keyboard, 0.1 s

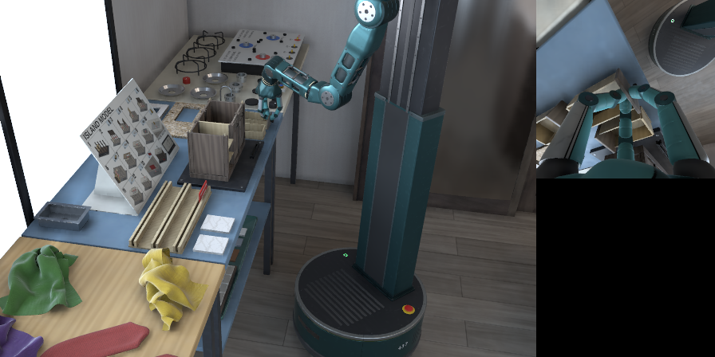R 15 1078 2120, 0 100 1, 33 1 -94, 1, tips 0 -6 150, 11 7 152, -6 3 149. Base. Camera 1120, 1 54 84, 100 -1 0

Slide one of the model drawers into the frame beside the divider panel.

> d4 r7 s2 z31
